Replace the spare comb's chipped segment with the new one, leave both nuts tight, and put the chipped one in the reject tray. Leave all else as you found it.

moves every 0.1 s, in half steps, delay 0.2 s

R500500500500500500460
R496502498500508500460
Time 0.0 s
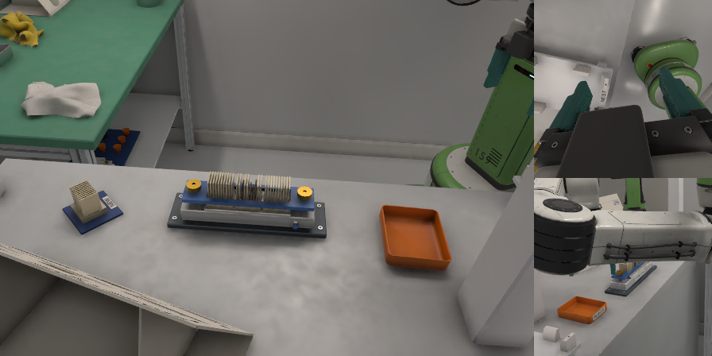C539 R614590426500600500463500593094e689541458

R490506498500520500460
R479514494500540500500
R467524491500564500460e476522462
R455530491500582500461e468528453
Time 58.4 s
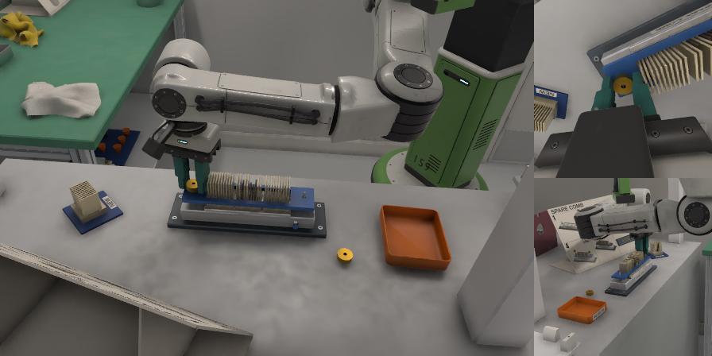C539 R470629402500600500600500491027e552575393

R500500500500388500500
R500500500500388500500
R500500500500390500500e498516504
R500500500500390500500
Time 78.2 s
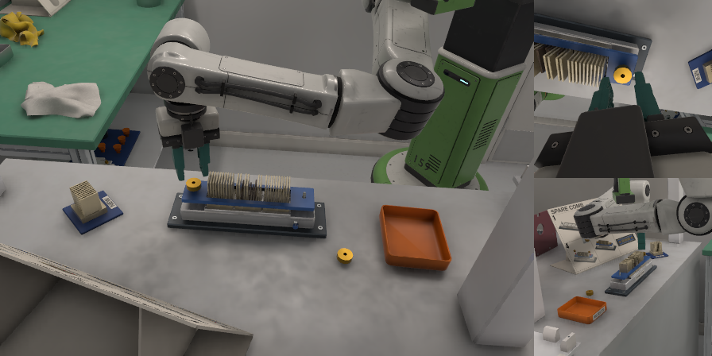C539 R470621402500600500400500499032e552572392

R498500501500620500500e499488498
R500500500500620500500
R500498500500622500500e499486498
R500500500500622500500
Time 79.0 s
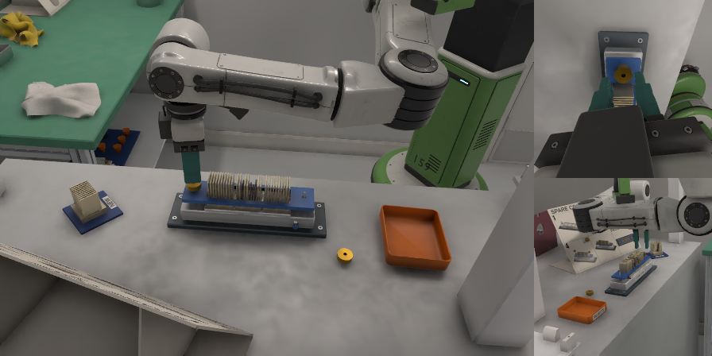C539 R470621402500600500516500599032e552569392

R500498500500622500500
R501500502500620500500
R500500500498620501500
R500500500501622502500
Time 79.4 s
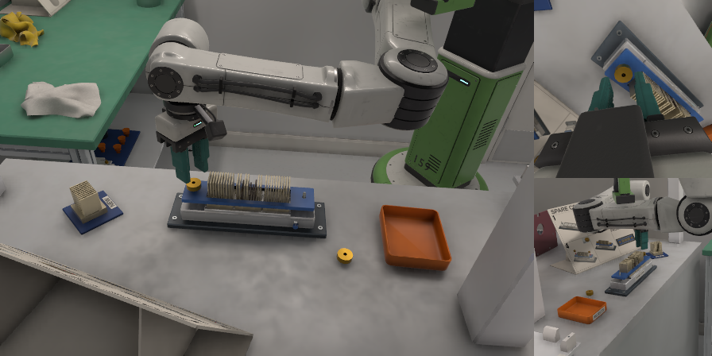C539 R470621402501600500586499551032e552569392

R500498500500622500500
R500500500500620500500
R500500500500620500500e498508501
R500500500500620500500
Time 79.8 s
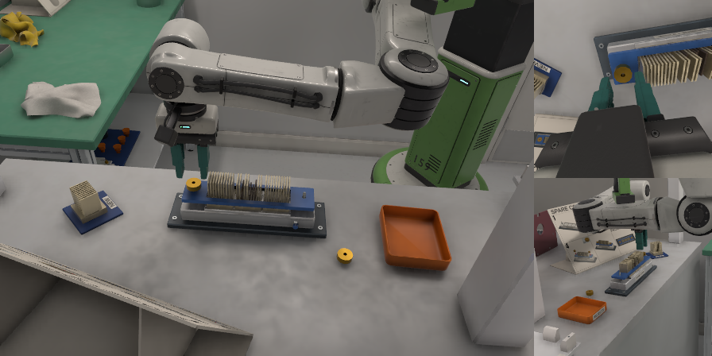C539 R470621402500600500597500477032e552568392

R498502501500614500500
R501516502500574500500e500500500
R500532500e504498499
R500538500e503506500
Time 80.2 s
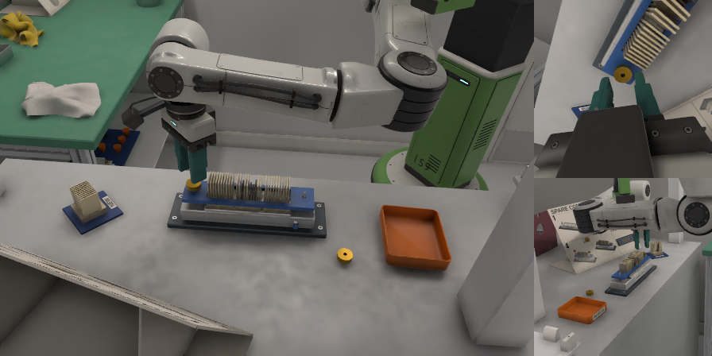C539 R470622402500600500550500414032e552569392

R500532500e501512502
R501518502
hold
hold
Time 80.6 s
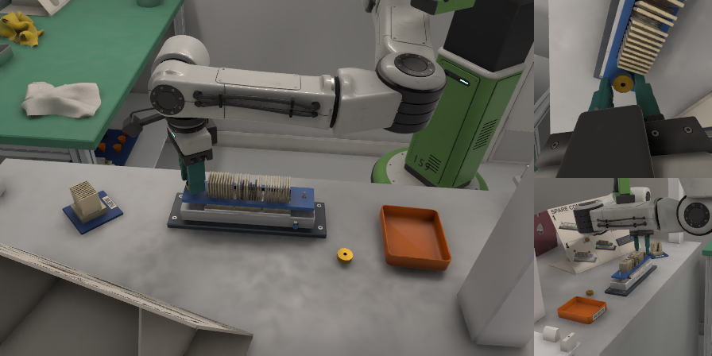C539 R470629402500600500546500411032e552571392

hold
R500498500500500500468
hold
hold
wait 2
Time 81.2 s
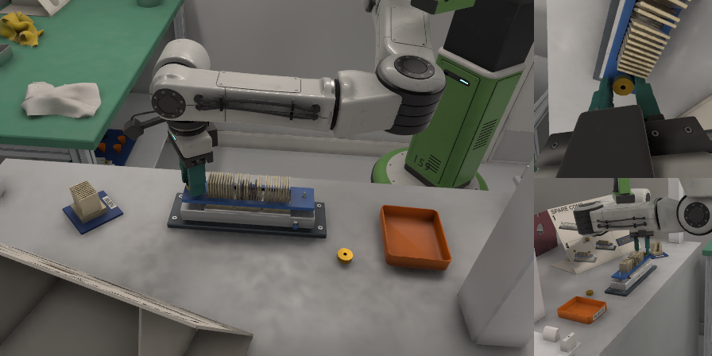C539 R470629402500600500546500411028e552571392

hold
R500500500500478500500
R500500500500436500500
R500500500500404500500e498508501
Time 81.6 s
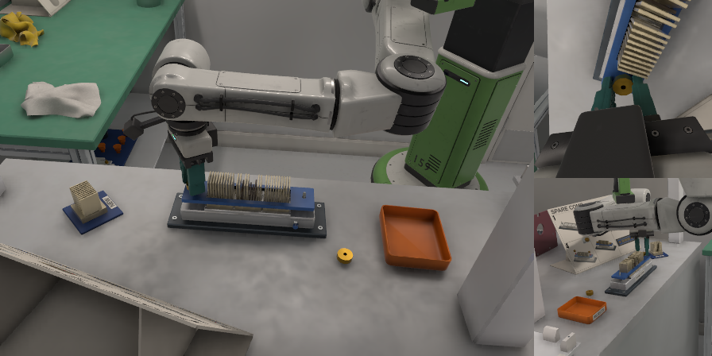C539 R470629402500600500556500417027e552571392

R500500500500392500500
R500500500500390500500
R500500500500392500500e501512502
R500500500500392500500
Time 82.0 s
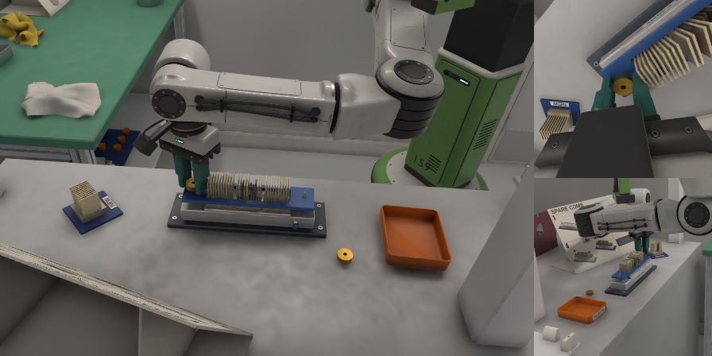C539 R470629402500600500595500470027e552574393

R500500500500392500500
R500500500500390500500e500512503
R500500500500390500500
R500500500500392500500
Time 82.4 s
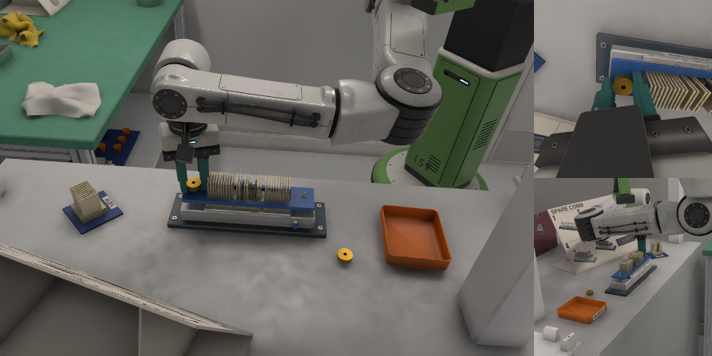C539 R470629402500600500589500546027e552576393

R500500500500392500500e500514503
R500500500500392500500
R500500500500390500500
R500500500500390500500
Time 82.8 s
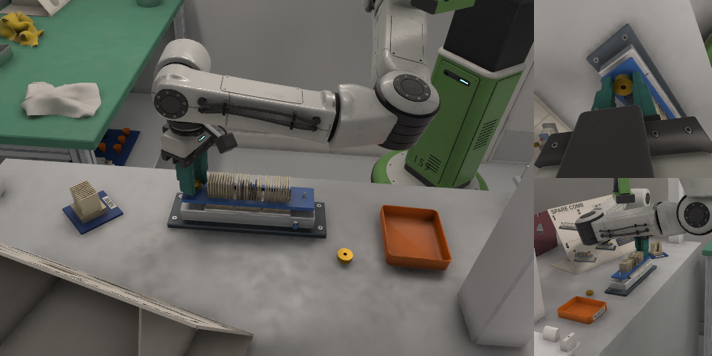C539 R470629402500600500521500598027e552579394

R500500500500392500500e494516505
R500500500500392500500e497498500
R500500500500392500500e500488497
R500500500500390500500
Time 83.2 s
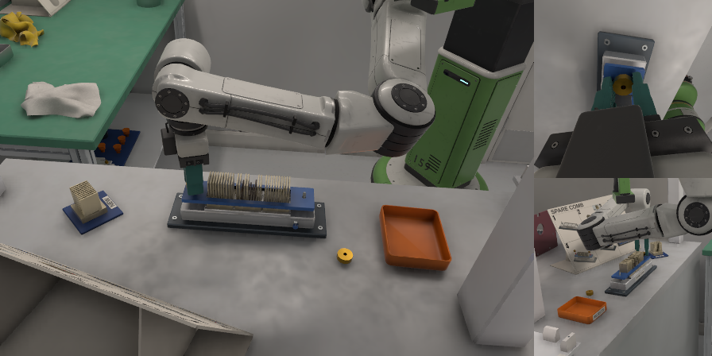C539 R470629402500600500454500589027e552582394

R500500500500390500500e497510503
R500500500500392500500e499494498
R500498500500392500500e500490497
R500496500500392500500
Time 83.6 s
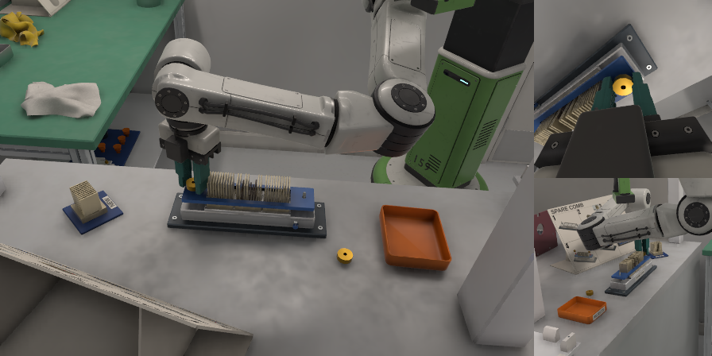C539 R470629402500600500405500530027e552582394

R500494500500392500500e497498500
R500494500500414500500e500478494
R500496500500456500500
hold
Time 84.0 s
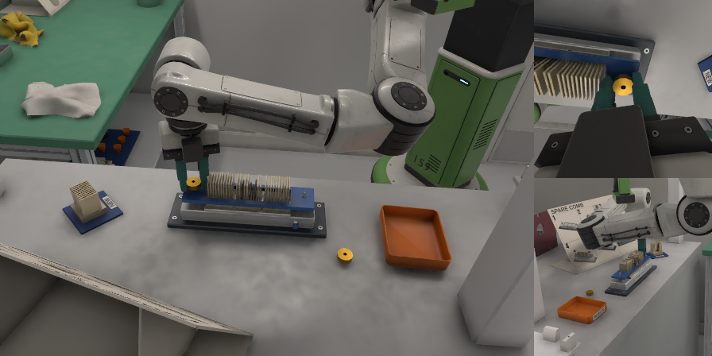C539 R470628402500600500409500459027e552580394

R500500500
hold
R500496500
R500484500
R498472501
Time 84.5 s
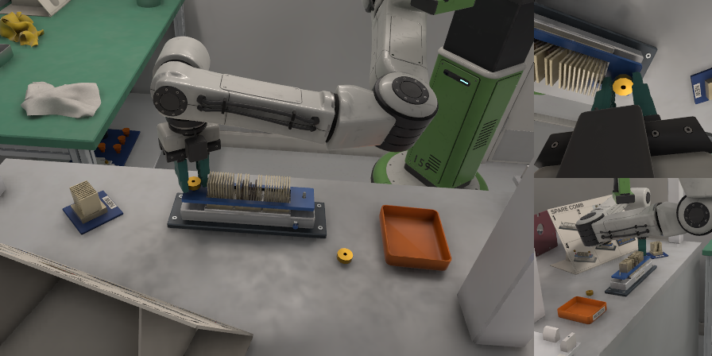C539 R470628402500600500411500455027e552580394

R493466504500508500500
R484470506500518500500
R463490513500540500500
R443512519500562500500e447486508
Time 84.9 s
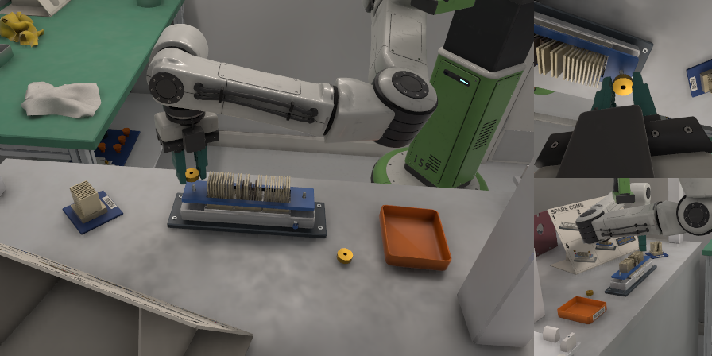C539 R468621403500600500407500463027e550576393

R426534523500582500500
R420548526500590500500
R421564527500590500500
R431570524498582501500e438522529
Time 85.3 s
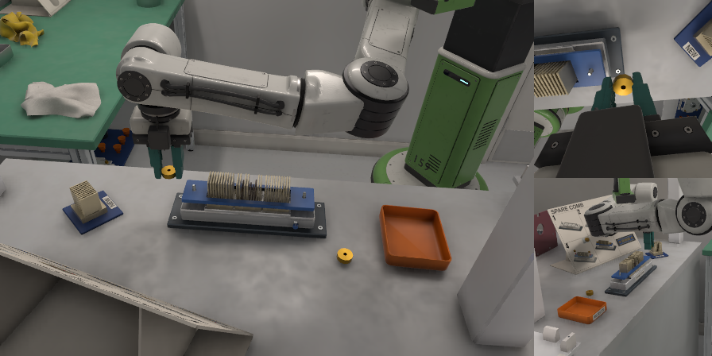C539 R455628407501600500401500513027e536576397

R453568516500556503500e458522522
R476560509500530503500e480522514
R493542504
R498526501
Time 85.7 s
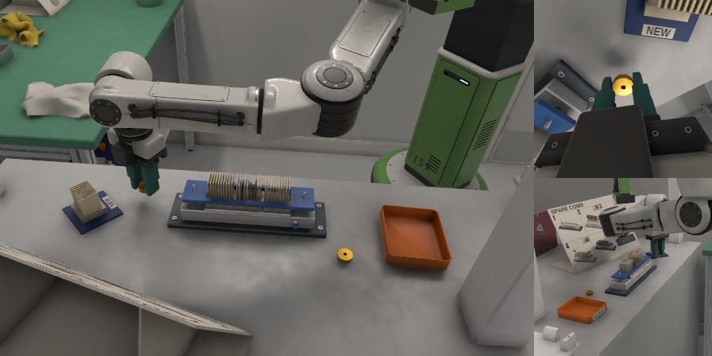C539 R444642411500600500415500553027e526580402

R500512500500500500500
R500504500
hold
hold
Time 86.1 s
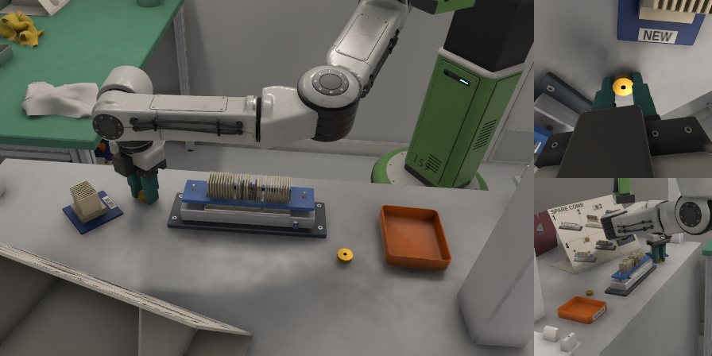C539 R444645411500600500416500554027e526582402

R500502500500500500540
R500502500500500500540
R500502500500500500540
R500502500500500500540
R500502500500500500540
R500500500500500500536
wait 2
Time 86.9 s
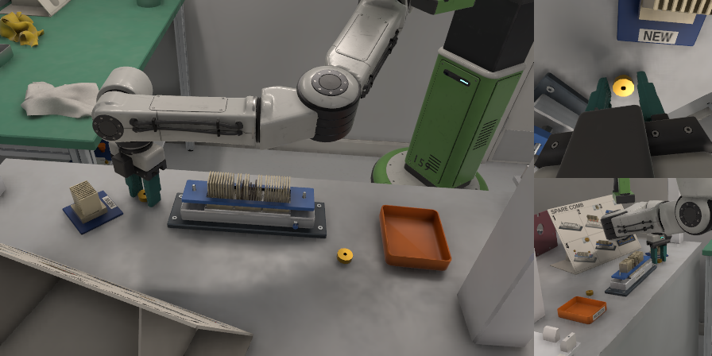C539 R444646411500600500416500554047e526582402

hold
hold
R500492500
R500478500
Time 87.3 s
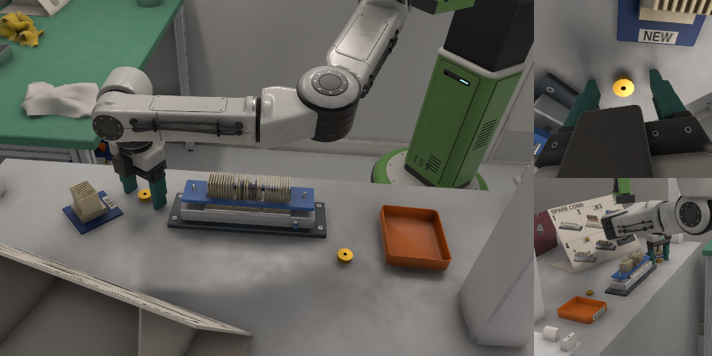C539 R444645411500600500416500554070e526582402

R504458499500502500500
R513440497500510500500
R529428494500522500500
R551420489500538500500e545458473
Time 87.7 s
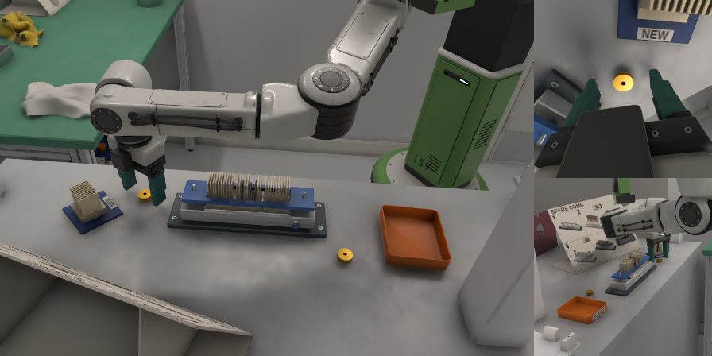C539 R444639411500600500417500555070e527579401

R571426485502550499500e565458469
R585438480502556499500e581464469
R594454481500558500500
R600468482500558500500
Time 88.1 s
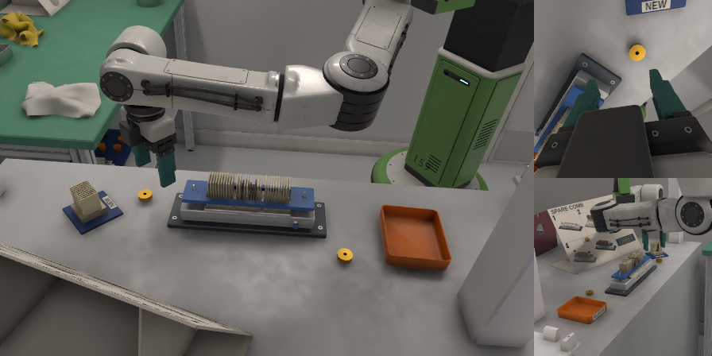C539 R458623408499600500440500580070e540571395

R604480483500556497500
R608490482500554497500e599510493
R604498483502552499500e601514499
R595508485502548499500
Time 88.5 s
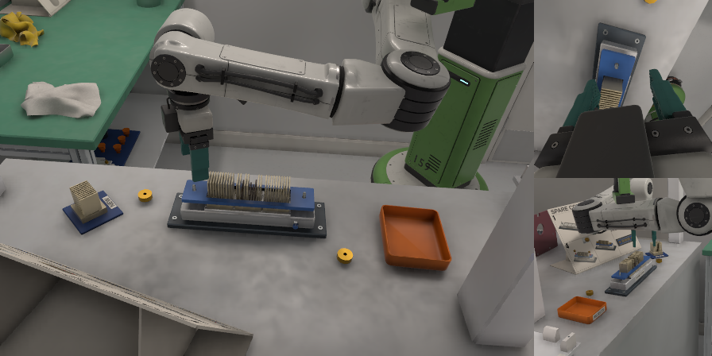C539 R479618404500600500477500597070e560570391

R575522489500536500500
R546536493500522500500
R523546496502510499500
R507554499500504497500
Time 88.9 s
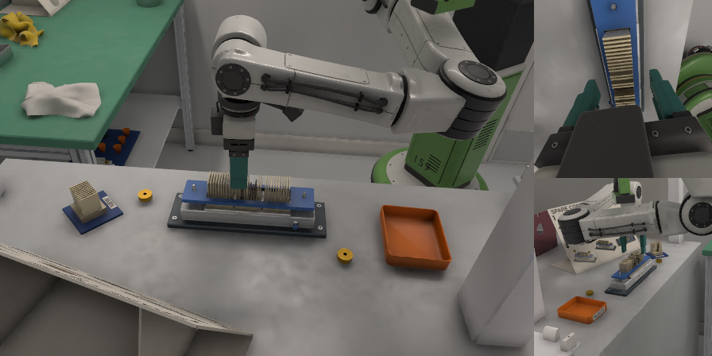C539 R495622401499600500503500600070e577574392

R503550500
R498536501
R500520500
hold
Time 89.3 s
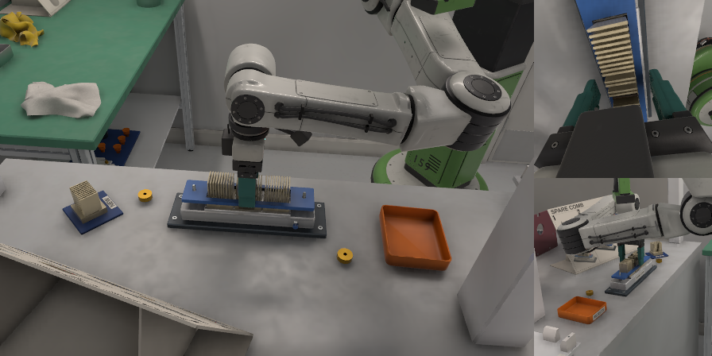C539 R496632401500600500505500600070e578579394

hold
hold
R500500500498500501460
R500500500500500500460
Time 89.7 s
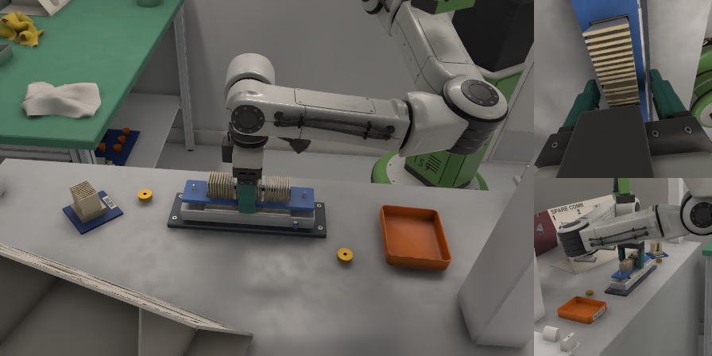C539 R496633401500600500505500600070e578580394

R500500500500500500460e502494499
R500498500
hold
R501500502500500500460
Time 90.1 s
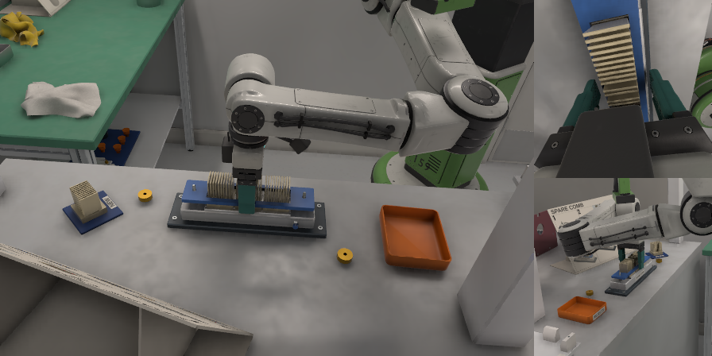C539 R496633401500600500505500600057e578579394

R500500500500500500490
R500500500500500500490
R500492500500500500490
R500480500
R500462500
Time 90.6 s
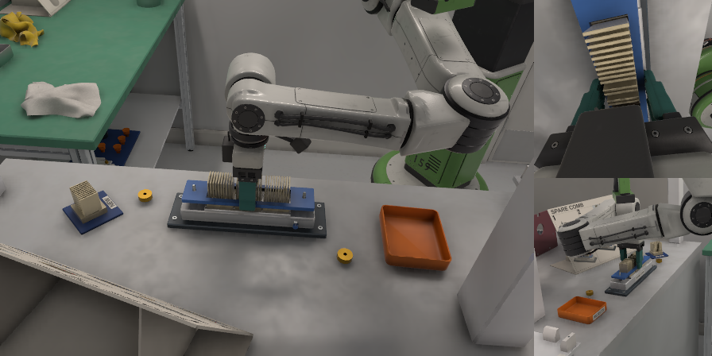C539 R496633401500600500505500600055e578579394

R498446501
R500438500
R500440497
R500454484e500466494
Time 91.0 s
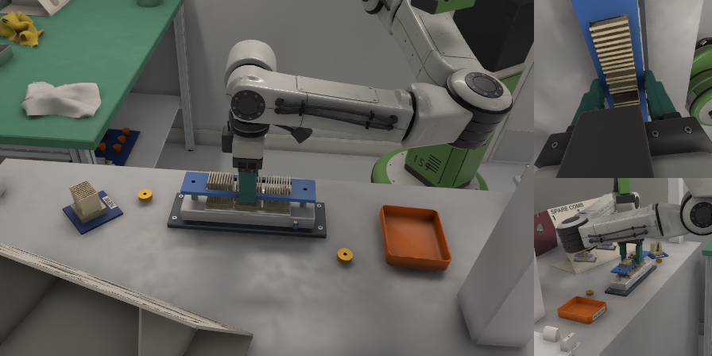C539 R496624401500600500505500600055e577574393

R499470464e500484497
R497494440e500504500
R497520422
R496544414
